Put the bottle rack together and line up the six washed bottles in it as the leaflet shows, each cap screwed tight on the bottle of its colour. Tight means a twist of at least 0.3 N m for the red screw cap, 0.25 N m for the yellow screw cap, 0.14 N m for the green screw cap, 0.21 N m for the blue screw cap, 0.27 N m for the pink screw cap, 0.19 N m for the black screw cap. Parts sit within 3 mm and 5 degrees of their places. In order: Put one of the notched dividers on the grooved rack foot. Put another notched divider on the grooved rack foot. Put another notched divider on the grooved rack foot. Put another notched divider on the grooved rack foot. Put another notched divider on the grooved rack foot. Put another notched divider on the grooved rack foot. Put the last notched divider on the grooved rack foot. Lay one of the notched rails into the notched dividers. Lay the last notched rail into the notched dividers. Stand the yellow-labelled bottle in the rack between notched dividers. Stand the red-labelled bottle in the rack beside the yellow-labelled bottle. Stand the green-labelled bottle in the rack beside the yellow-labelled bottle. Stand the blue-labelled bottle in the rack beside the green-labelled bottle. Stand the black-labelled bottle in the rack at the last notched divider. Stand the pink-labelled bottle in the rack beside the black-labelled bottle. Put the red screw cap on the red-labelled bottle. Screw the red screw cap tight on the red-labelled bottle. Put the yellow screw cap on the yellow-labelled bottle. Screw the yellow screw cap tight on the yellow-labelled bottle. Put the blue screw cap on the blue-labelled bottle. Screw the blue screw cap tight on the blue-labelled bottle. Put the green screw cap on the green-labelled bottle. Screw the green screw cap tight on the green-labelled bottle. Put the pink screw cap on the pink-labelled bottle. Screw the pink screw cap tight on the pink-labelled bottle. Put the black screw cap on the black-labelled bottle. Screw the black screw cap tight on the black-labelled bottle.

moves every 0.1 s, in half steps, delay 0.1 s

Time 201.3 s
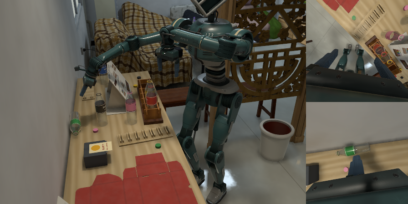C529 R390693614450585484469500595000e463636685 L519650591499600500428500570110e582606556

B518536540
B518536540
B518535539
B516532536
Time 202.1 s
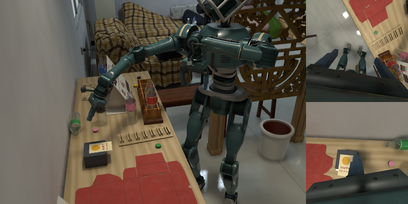C529 R413693554454585476452500588000e473636634 L545650555499600500417500556110e615606531

B503505506
B507505509
B518510521
B532518536
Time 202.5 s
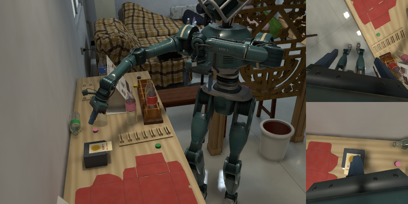C529 R417693540455585473448500586000e474636625 L549650547500600499414500551110e619606527

B543524549
B550529557
B552531560
B551531558
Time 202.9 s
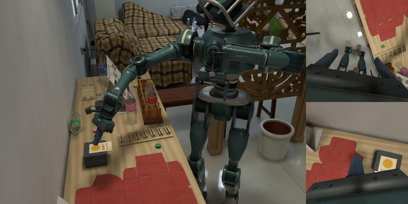C529 R434694493460585467436500577000e478636583 L563650519500600500408500538110e636606509

B546528553
B537522544
B526515531
B513507516
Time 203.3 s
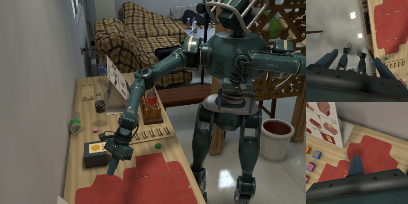C529 R455694453464585462427499568000e486636548 L580651496499600500403499526110e654606496

hold
hold
hold
hold
